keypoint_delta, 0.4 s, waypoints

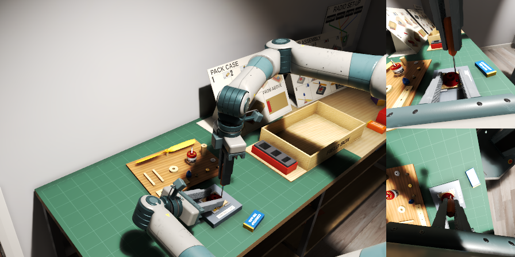R 124 708 804, 1 100 0, 29 0 -96, 17. L 99 787 802, 70 37 61, 66 0 -75, 45. Base. Camera 835, 3 56 83, 100 -5 0

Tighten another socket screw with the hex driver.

R500504500524500479476500521 L500501501500500499500500499 B500500500
